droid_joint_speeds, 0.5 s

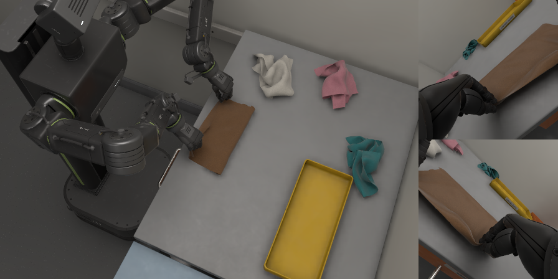R joints 115 8 -122 125 60 -71 127, 411 17 892, 0 0 -100, 100 -2 0, 0, tips 12 32 105, 21 40 105, 6 41 106, -8 36 47, -18 35 43. L joints 108 68 -123 140 43 -66 84, 422 218 891, 0 0 -100, -100 2 0, 0, tips 12 -32 106, 21 -41 105, 6 -44 106, -9 -36 47, -18 -35 43. Torso joints 664. Base. Camera 739 -562 2172, -20 42 -88, 91 41 -1

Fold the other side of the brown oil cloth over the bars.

[-0.04, -0.03, -0.03, 0.01, -0.05, -0.02, 0.06, 1.00, 0.000, 0.000, 0.000, 0.000, 0.000, 0.000, 0.000, 0.000, 0.000, 0.000, 0.000, 0.000, 0.000, 0.000, 0.000, -0.05, 0.01, -0.02, 0.01, -0.08, 0.01, 0.04, 1.00, 0.000, 0.000, 0.000, 0.000, 0.000, 0.000, 0.000, 0.000, 0.000, 0.000, 0.000, 0.000, 0.000, 0.000, 0.000, 0.000, 0.000, 0.000, 0.000]
